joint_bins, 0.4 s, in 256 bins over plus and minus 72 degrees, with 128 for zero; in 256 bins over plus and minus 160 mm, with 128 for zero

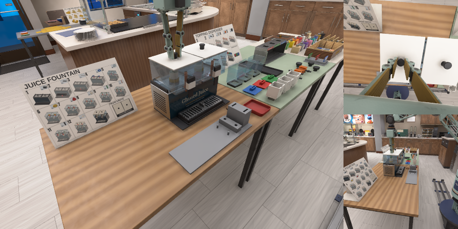R joints 26 42 65 0 73 3, 863 -409 315, 0 0 -100, -49 -87 0, 26. Torso joints 23. Base. Camera 518 269 558, 39 -69 -61, -89 -45 -6

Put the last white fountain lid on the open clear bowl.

128 128 128 128 128 128 61 128 128 128 128
